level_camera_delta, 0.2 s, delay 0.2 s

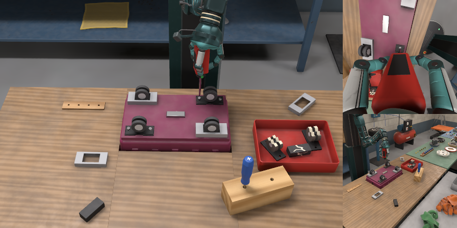R 95 892 1081, -5 100 -2, 37 3 93, 34, tips 0 -30 150, 25 15 150, -15 9 148. Base. Camera 1096, -1 72 70, 100 1 0

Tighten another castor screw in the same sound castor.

R501503500500500500498t500545471i451471454m542475456 B500500500
